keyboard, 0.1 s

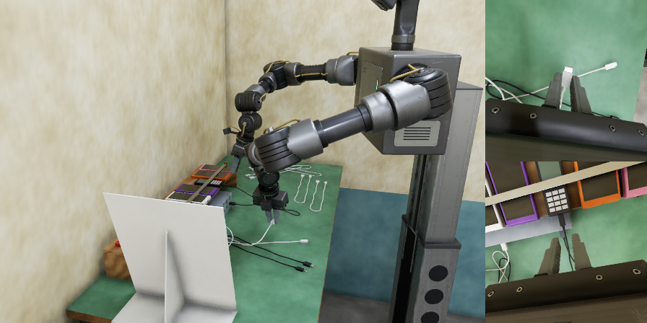R -35 559 1520, -30 95 9, 28 0 96, 20. L 104 646 1252, 15 95 28, 89 0 -46, 15. Base. Camera 732, 0 33 94, 100 0 0

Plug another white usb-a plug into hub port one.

L> a17 r1 s5 q9 x15
